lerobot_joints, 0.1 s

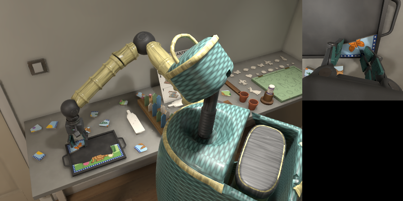R joints 110 27 58 106 102 65 -54, 699 -31 38, 0 0 -100, 81 58 0, 59. Torso joints 638. Base. Camera -81 582 1057, 38 -68 -63, -87 -48 -1
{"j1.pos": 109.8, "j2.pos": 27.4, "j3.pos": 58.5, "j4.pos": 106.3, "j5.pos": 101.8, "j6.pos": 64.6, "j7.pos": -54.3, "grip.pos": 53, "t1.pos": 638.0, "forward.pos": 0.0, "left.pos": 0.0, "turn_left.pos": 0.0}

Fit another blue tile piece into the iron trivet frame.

{"j1.pos": 109.8, "j2.pos": 27.3, "j3.pos": 58.5, "j4.pos": 106.3, "j5.pos": 101.9, "j6.pos": 64.6, "j7.pos": -54.3, "grip.pos": 66, "t1.pos": 638.0, "forward.pos": 0.1, "left.pos": 0.0, "turn_left.pos": 0.0}
